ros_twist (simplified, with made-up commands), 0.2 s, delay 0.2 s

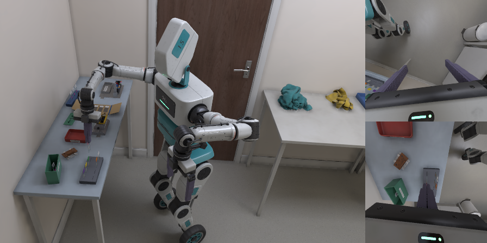R 537 -113 161, 13 16 -98, -78 63 0, 0. L 351 489 312, 0 0 -100, 0 100 0, 128. Base. Camera 837 1172 1262, -46 -66 -60, -85 52 7

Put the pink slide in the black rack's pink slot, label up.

right_twist: {linear: {x: -0.116, y: -0.177, z: 0.056}, angular: {x: 0.00, y: -0.01, z: -0.42}}
right_gripper: {position: 0.000}
left_twist: {linear: {x: 0.000, y: 0.000, z: 0.000}, angular: {x: 0.00, y: 0.00, z: 0.00}}
left_gripper: {position: 0.128}
cmd_vel: {linear: {x: 0.000, y: 0.000}, angular: {z: 0.00}}
